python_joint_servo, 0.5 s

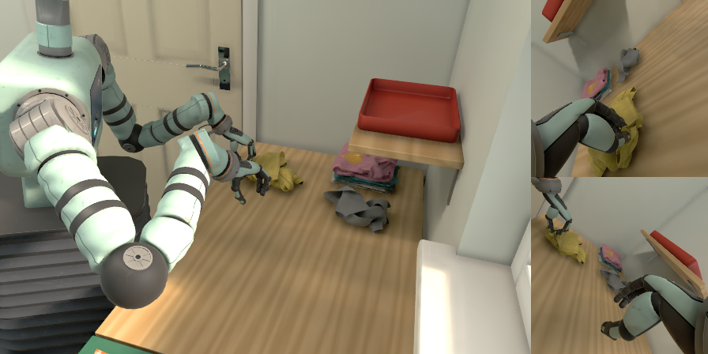R joints 38 66 -36 141 59 -80 73, 427 -161 174, 19 9 -98, 88 42 21, 34, tips 13 16 105, 18 62 105, 3 62 105. L joints 18 18 -15 123 44 -105 50, 459 165 72, 6 -1 -100, -98 20 -6, 0, tips 14 -36 103, 19 -48 105, 4 -48 104. Torso joints 228. Base. Camera 280 -977 723, 18 84 -52, 98 -20 2
right.servo_j([0.656, 1.145, -0.623, 2.453, 1.027, -1.396, 1.278])
right.gripper.move(0.034)
right.move_thumb(0.013, 0.016, 0.105)
right.move_index(0.018, 0.062, 0.105)
right.move_middle(0.003, 0.062, 0.105)
left.servo_j([0.308, 0.321, -0.253, 2.155, 0.770, -1.826, 0.870])
left.gripper.move(0.000)
left.move_thumb(0.014, -0.036, 0.103)
left.move_index(0.019, -0.048, 0.105)
left.move_middle(0.004, -0.048, 0.104)
torso.move(0.228)
base.move(0.000, 0.000, 0.000)

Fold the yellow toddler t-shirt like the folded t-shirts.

right.gripper.move(0.035)
right.move_thumb(0.013, 0.015, 0.104)
left.servo_j([0.488, 0.260, -0.219, 2.177, 0.954, -2.070, 0.932])
left.move_thumb(0.015, -0.052, 0.095)
left.move_index(0.017, -0.033, 0.099)
left.move_middle(0.004, -0.042, 0.102)
